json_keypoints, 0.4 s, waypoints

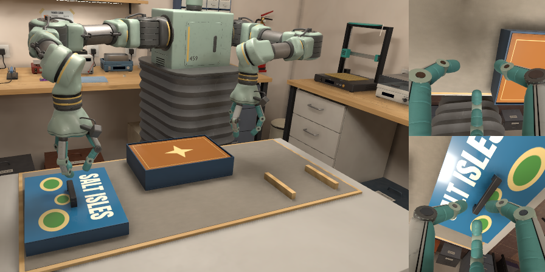R 447 -590 115, 0 2 -100, -16 -99 -2, 32, tips 0 -25 146, 20 12 146, -20 12 146. L 442 -71 128, 2 -4 -100, 42 -91 4, 59, tips 0 38 147, 32 -19 147, -33 -19 147. Base. Camera 1226 -780 501, -76 55 -36, 56 82 6
{"right": {"points": [446.4, -592.1, 234.7, 450.9, -564.2, 115.3, 442.7, -615.2, 114.2], "thumb": [0.0, -25.0, 145.8], "index": [20.0, 11.9, 145.6], "middle": [-20.0, 11.7, 145.7]}, "left": {"points": [439.3, -66.8, 247.7, 458.4, -107.4, 129.5, 424.8, -35.5, 126.0], "thumb": [0.0, 38.0, 146.9], "index": [32.4, -18.6, 146.8], "middle": [-32.7, -19.1, 146.7]}, "base": [0.0, 0.0, 0.000]}

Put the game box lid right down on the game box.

{"right": {"points": [454.9, -606.7, 213.1, 459.8, -580.5, 92.9, 450.9, -635.1, 93.3], "thumb": [0.0, -25.7, 147.1], "index": [22.3, 12.7, 147.0], "middle": [-22.3, 13.3, 147.1]}, "left": {"points": [449.7, -58.9, 243.3, 471.3, -93.0, 123.6, 429.9, -25.5, 123.1], "thumb": [0.0, 37.7, 146.9], "index": [33.1, -18.2, 147.0], "middle": [-32.8, -19.3, 146.7]}, "base": [0.1, 0.2, 0.000]}
